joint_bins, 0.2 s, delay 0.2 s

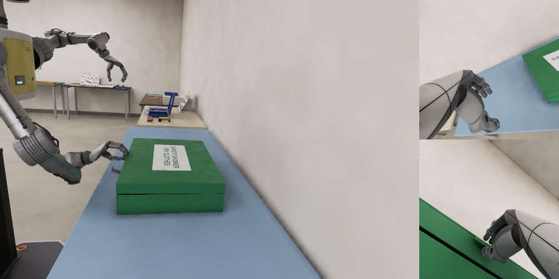R joints 36 24 -100 81 -68 -98 125, 540 -33 134, 93 1 -36, 36 0 93, 14, tips 16 36 134, 25 66 135, 6 66 135, -11 66 132. L joints 112 121 -103 129 -101 68 -128, 430 447 463, 0 -1 -100, -94 -34 0, 59, tips 12 -13 134, 25 -88 135, 7 -89 135, -11 -89 131. Torso joints 874. Base. Camera 710 -1222 557, 19 95 -26, 98 -18 8

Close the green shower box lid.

128 127 128 127 128 128 129 1 128 128 128 128 128 128 128 128 128 128 128 128 128 128 128 128 128 128 128 144 128 128 128 128 128 128 128 128 128 128 128 128 128 128 128 128
